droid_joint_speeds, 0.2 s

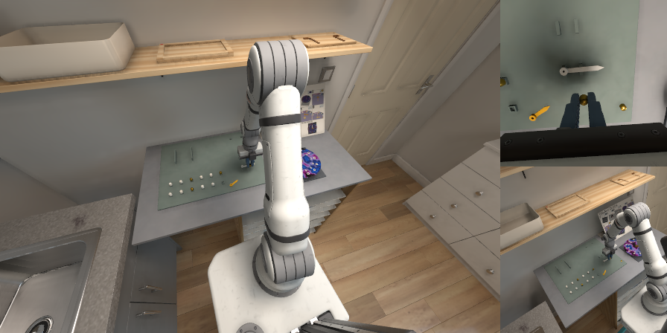R joints 10 28 119 1 32 -6, 512 -79 68, 1 1 -100, -9 -100 -1, 12. Torso joints 578. Base. Head -21 50. Camera -4 122 705, 60 -23 -76, -36 -93 0

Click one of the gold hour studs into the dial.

[0.46, 0.11, -0.27, 0.01, 0.17, -0.46, 1.00, 0.000, 0.000, 0.000, 0.00, 0.00, 0.00]
